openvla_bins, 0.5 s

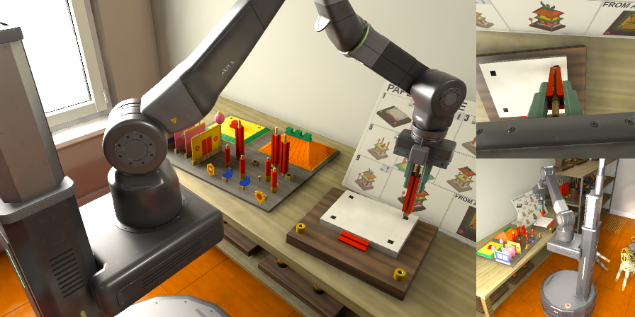R 406 60 860, 2 86 51, 78 31 -55, 19. Base. Camera 651, -2 -86 -52

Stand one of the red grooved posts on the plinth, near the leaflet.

129 134 131 128 126 127 31 128 128 128
